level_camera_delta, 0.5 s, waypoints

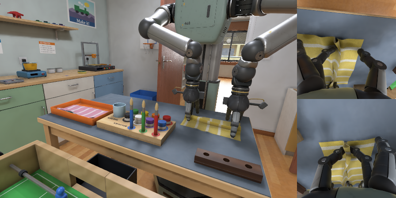R 207 298 708, 2 100 1, 47 -2 88, 1, tips 0 -10 146, 23 77 145, 0 8 148, -23 87 141. L 354 296 579, -2 100 -6, -45 -6 -89, 58, tips 0 39 145, 23 -102 129, 0 -37 148, -23 -101 130. Base. Camera 318, 1 29 96, 100 -2 0

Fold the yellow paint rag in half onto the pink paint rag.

R500501500500500500499t500518491i500500500m500472484r500500500 L502497503499500500501t500500500i500500499m500499499r500499499 B500500500
